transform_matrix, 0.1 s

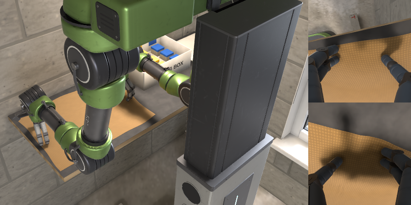R 584 -189 16, -1 -1 -100, -95 -31 1, 73, tips 0 -43 145, 12 49 146, -12 47 146. L 583 200 16, -1 0 -100, 95 -30 -1, 81, tips 0 51 145, 12 -47 146, -12 -47 147. Base. Camera -478 590 1025, 57 -53 -63, -67 -74 1
right matrix: 0.310 -0.951 -0.006 0.584 -0.951 -0.309 -0.009 -0.189 0.006 0.009 -1.000 0.016; gripper: 0.073; thumb: 0.000 -0.043 0.145; index: 0.012 0.049 0.146; middle: -0.012 0.047 0.146
left matrix: 0.305 0.952 -0.013 0.583 0.952 -0.305 0.002 0.200 -0.002 -0.013 -1.000 0.016; gripper: 0.081; thumb: 0.000 0.051 0.145; index: 0.012 -0.047 0.146; middle: -0.012 -0.047 0.147
base: 0.000 0.000 0.000

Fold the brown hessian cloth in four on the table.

right matrix: 0.308 -0.951 -0.009 0.583 -0.951 -0.308 -0.009 -0.190 0.006 0.012 -1.000 0.014; gripper: 0.058; thumb: 0.000 -0.038 0.145; index: 0.012 0.048 0.146; middle: -0.012 0.046 0.146
left matrix: 0.305 0.952 -0.010 0.583 0.952 -0.305 0.002 0.200 -0.001 -0.011 -1.000 0.013; gripper: 0.042; thumb: 0.000 0.023 0.142; index: 0.012 -0.026 0.144; middle: -0.012 -0.027 0.145
